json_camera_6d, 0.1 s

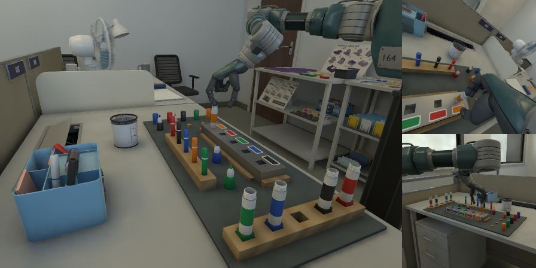R 67 -100 748, -7 93 35, -97 -15 21, 32, tips 15 22 124, 24 70 124, 7 69 124, -10 40 66, -22 39 59. Base. Camera 304, 3 -93 -36
{"arm": {"position": [0.067, -0.100, 0.748], "rotation": [-0.253, 0.328, -0.910, -0.965, -0.149, 0.215], "gripper": 0.032, "thumb": [0.015, 0.022, 0.124], "index": [0.024, 0.070, 0.124], "middle": [0.007, 0.069, 0.124], "ring": [-0.010, 0.040, 0.066], "little": [-0.022, 0.039, 0.059]}, "base": [0.000, 0.000, 0.000]}

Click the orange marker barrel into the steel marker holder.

{"arm": {"position": [0.071, -0.087, 0.756], "rotation": [-0.252, 0.342, -0.905, -0.967, -0.118, 0.225], "gripper": 0.036, "thumb": [0.015, 0.022, 0.124], "index": [0.025, 0.073, 0.126], "middle": [0.007, 0.074, 0.127], "ring": [-0.010, 0.040, 0.066], "little": [-0.021, 0.039, 0.060]}, "base": [0.000, 0.000, 0.000]}
